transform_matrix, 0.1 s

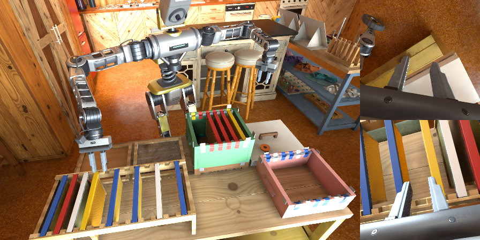R 485 -570 203, 51 -19 -84, -37 -93 -1, 29. L 350 438 241, -1 1 -100, 92 39 0, 36. Base. Camera 1086 -512 821, -70 36 -62, 48 88 -4
right matrix: 0.777 -0.369 0.510 0.485 -0.315 -0.929 -0.193 -0.570 0.545 -0.010 -0.838 0.203; gripper: 0.029
left matrix: -0.389 0.921 -0.006 0.350 0.921 0.389 0.012 0.438 0.013 -0.001 -1.000 0.241; gripper: 0.036
base: 0.000 0.000 0.000

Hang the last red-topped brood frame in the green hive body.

right matrix: 0.777 -0.369 0.509 0.479 -0.308 -0.929 -0.204 -0.622 0.548 0.002 -0.836 0.193
left matrix: -0.389 0.921 -0.006 0.350 0.921 0.389 0.012 0.438 0.014 -0.001 -1.000 0.241
